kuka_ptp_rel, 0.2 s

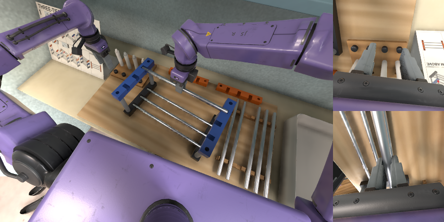R joints 125 1 64 90 104 81 -25, 427 76 198, 1 1 -100, 97 -24 0, 15. L joints 144 79 35 101 -49 -104 36, 459 459 174, 0 0 -100, 23 97 0, 49. Torso joints 739. Base. Head 20 64. Camera 106 21 634, 42 15 -90, 34 -94 0

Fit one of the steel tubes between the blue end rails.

R: PTP_REL {A1 -0.29, A2 -0.13, A3 -0.10, A4 -0.08, A5 -0.04, A6 -0.08, A7 0.13}
R: GRIP(0.1)
L: PTP_REL {A1 0.09, A2 0.11, A3 0.00, A4 0.06, A5 -0.01, A6 -0.11, A7 0.05}
